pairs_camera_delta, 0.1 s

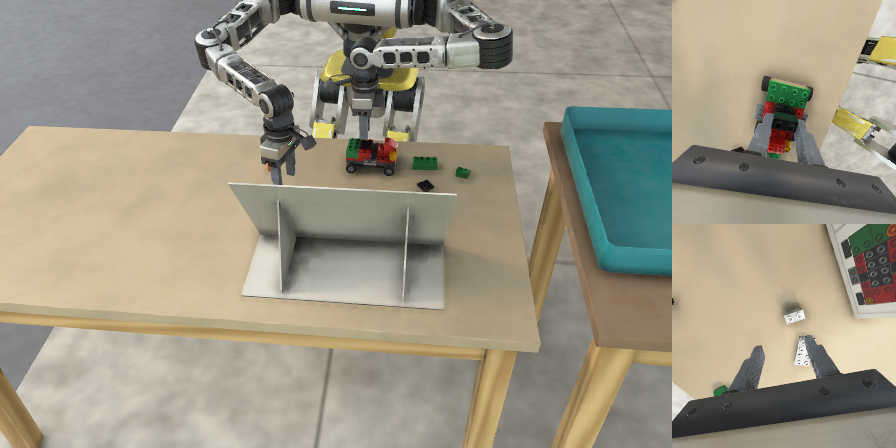R -123 -109 1464, 3 75 66, -39 62 -68, 56. L 73 -239 1564, 3 75 66, 15 -65 74, 30. Base. Camera 948, -3 -76 -65

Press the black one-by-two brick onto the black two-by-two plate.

R: position x=+10 y=+36 z=-6 rotation rx=-0.5 ry=-4.7 rz=-3.8 | L: position x=+0 y=+0 z=+0 rotation rx=+0.0 ry=-0.1 rz=+0.0 grip=-29
